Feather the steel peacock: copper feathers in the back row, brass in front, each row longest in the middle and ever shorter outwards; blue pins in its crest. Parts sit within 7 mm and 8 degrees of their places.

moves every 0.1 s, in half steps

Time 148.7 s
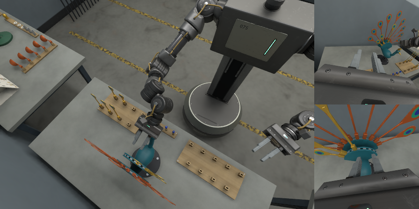C564 R471692295448557436418487555030e495690397 L587669278417520449448500585030e707639297

R459540607493500502500
R463544608491500502500
R465548607491498502500
R469550608489498503500e472536644
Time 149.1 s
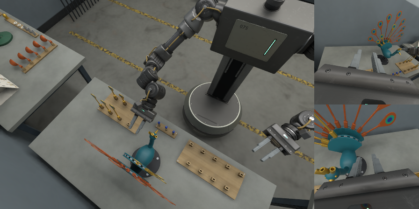C564 R463701318448552432417490556030e490702419 L587669278417520449448500585030e707639297

R473550609489498503500
R480550607487498502500
R482552605486500504500
R487554604484500504500
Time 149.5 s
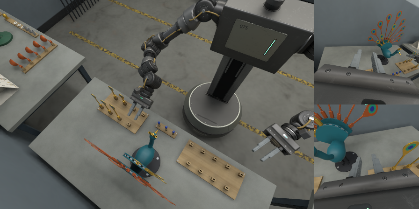C564 R459711339447545428417493556030e486704449 L587669278417520449448500585030e707639297

R489556605484500504500
R487554604484500506500e526498634
R485556604484500506500e536498623
R479558602484500506500
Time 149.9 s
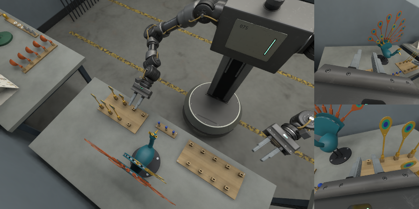C564 R457722359447535423417496556030e489703476 L587669278417520449448500585030e707639297

R473560601484500506500
R467564595484502506500
R460564588484502506500
R456560573486502504500
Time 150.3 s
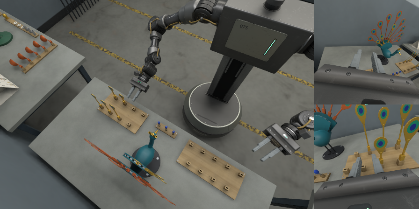C564 R451732375446526420417499556030e496701493 L587669278417520449448500585030e707639297

R454552553491502504500
R457540525493500502500
R460530503
R466518480
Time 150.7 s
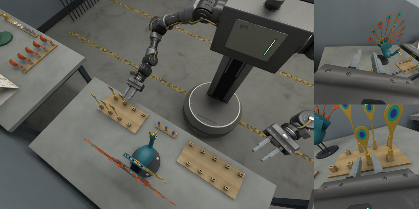C564 R442741382445521419417500556030e498702494 L587669278417520449447500585030e707639297

R470512467
R479508465
R486506475
R493504488
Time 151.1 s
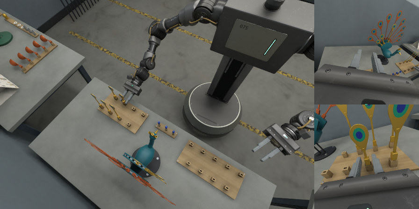C564 R438743376445521419417500556030e497705487 L587669278417521449447500585030e707639297

hold
hold
hold
R500500500500502500478
hold
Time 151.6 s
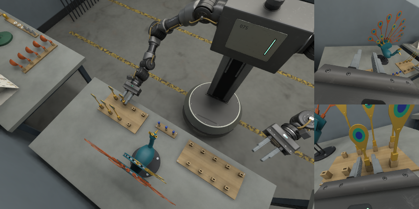C564 R438743376445521419418500557021e497705487 L587669278417520449447500585030e707639297

hold
R500498500
hold
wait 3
R499494502
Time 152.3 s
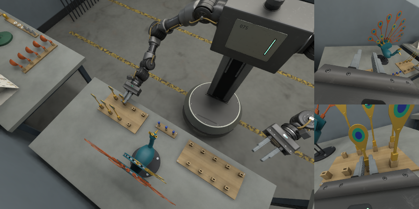C564 R438743376444521420418500557013e497705487 L587669278417520449447500585030e707639297

R499488502
R500478500
R500468500
R500464500
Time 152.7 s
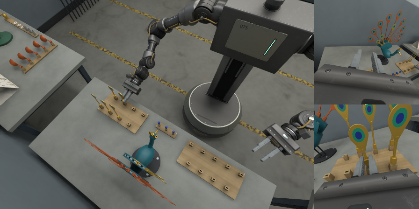C564 R438738376444521420418500557013e495703488 L587669278417520449447500585030e707639297

R500468500
R500478500
hold
R500496500
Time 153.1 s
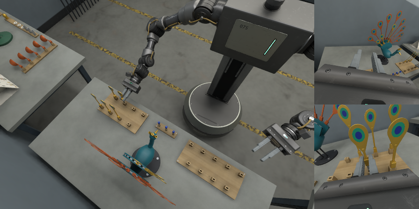C564 R438735376444521420418500557013e494701489 L587669278417520449447500585030e707639297

hold
hold
R504496493
R509490484498500499500
R518478468495500495500
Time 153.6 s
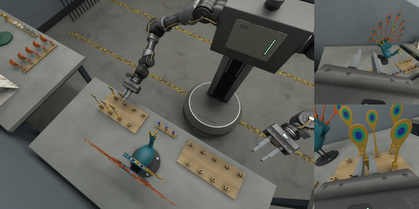C564 R439734374444521419418501557013e494701489 L587669278417520449447500585030e707639297

R524468453492498491500
R530456438487498486500
R532450424485500481500
R530448417484500477500
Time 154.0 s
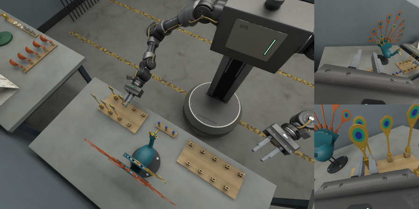C564 R443727363446519418418512556013e493704482 L587669278417520449447500585030e707639297

R527452412482500474500
R523456413480498474500
R519458412480498474500
R513460412480498474500
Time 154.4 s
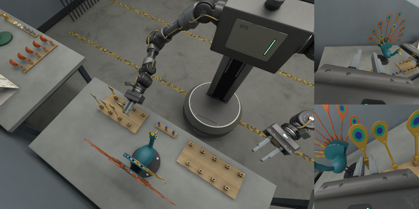C564 R448717344451518415422536552013e493709468 L587669278417521449447500585030e707639297

R511462412481500472500
R507464410481500472500
R505466410481500472500
R501468409481498472500
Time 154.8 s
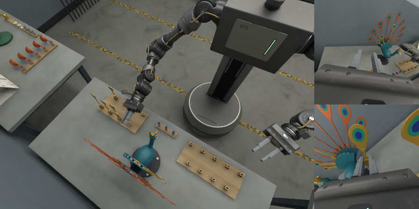C564 R449710326454516413431556546013e493712451 L587669278417521449447500585030e707639297

R500470406481498472500
R493472407482500474500
R491474408484500475500
R486474411484500475500
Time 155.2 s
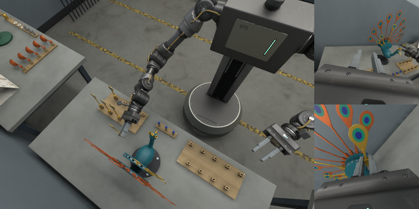C564 R447705308457513411443573538013e495711432 L587669278417521449447500585030e707639297

R484478418486500475500
R484482431489500480500
R486486446492500485500
R490490464494502490500
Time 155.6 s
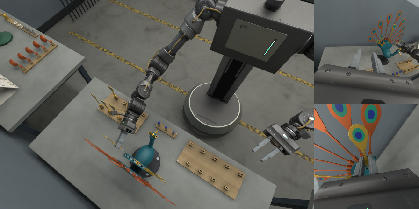C564 R445702296459512410452581533013e496706417 L587669278417521449447500585030e707639297

R494494477
hold
hold
hold
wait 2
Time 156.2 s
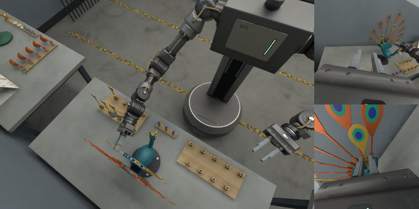C564 R444701293459512410454583532013e496705414 L587669278417520449447500585030e707639297

R502498499498498499500e505504497
R505498497499498498500
R507502496
R510506494
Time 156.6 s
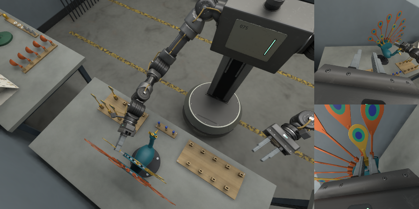C564 R445701292460512409455583531013e497706413 L587669278417520449447500585030e707639297

R512510493
R515512490
R518512488
R518512488
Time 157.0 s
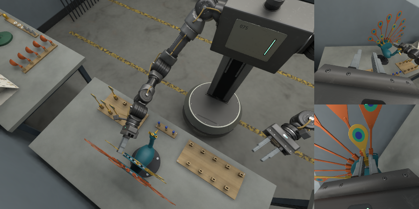C564 R448704290459512409455583531013e499707412 L587669278417521449447500585030e707639297

R512510493
R509506496
hold
R502500499
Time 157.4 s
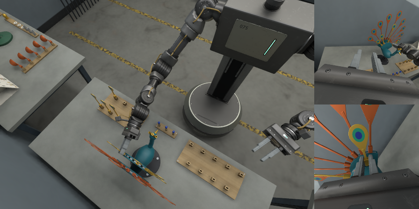C564 R449705289459512409455583531013e500707411 L587669278417520449447500585030e707639297

hold
hold
R502500501500498500510
R502500501500498500505
hold
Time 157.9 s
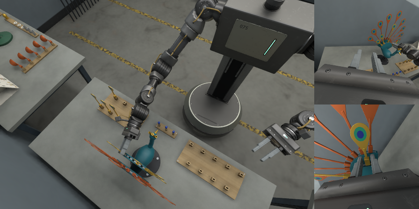C564 R449705289460512409454583531023e500707411 L587669278417521449447500585030e707639297

hold
hold
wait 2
R504498509
R509496521
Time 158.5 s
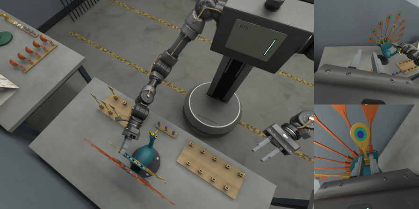C564 R450705290460512409454583531018e500707412 L587669278417520449447500585030e707639297

R516496540
R518496553503500503512
R517506571510498507500
R511514586518498511500
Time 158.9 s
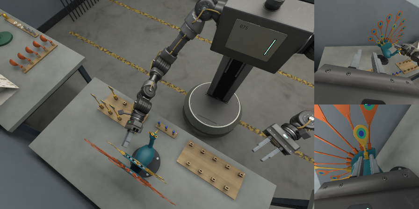C564 R453705297460513409453582532019e499712422 L587669278417520449448500585030e707639297

R505524593524496517500e474508592
R497528591527494520500e471496587
R491532589531492521500e465486586
R490534587532492519500
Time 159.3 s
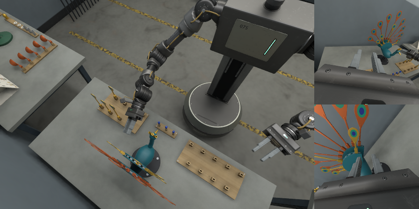C564 R453710317461525411442568545030e493712440 L587669278417520449448500585030e707639297

R489534584532492519500
R485536581531492521500
R483538581533492522500
R481540580533492522500
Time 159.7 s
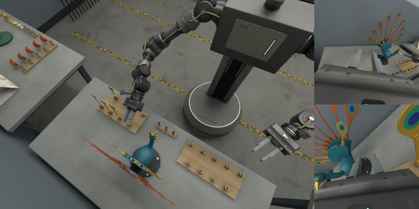C564 R451717333461538416431548554030e487706454 L587669278417520449448500585030e707639297

R478540577531492521500
R475540572531492521500
R472544569531492521500
R465546563531492521500
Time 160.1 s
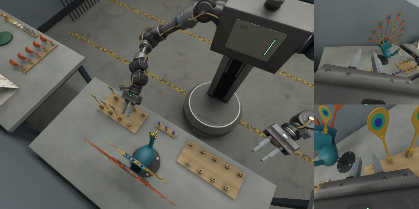C564 R446725348458549424423525558030e483699465 L587669278417520449448500585030e707639297

R460554553532492519500
R457552540528494518500
R457550519523494515500
R460546501516496511500
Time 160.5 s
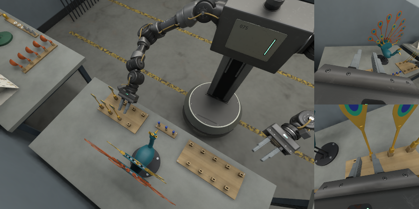C564 R438735356455558432418504557030e481695467 L587669278417520449447500585030e707639297

R464540481509498507500
R473534470
R481526472
R487516480
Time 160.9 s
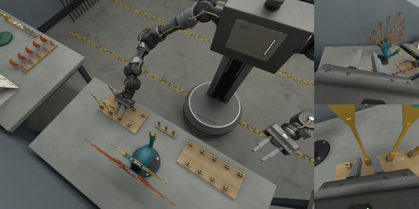C564 R433742352454559433417500556030e481698460 L587669278417521449447500585030e707639297

hold
R499502498
hold
hold
R500500500500500500478
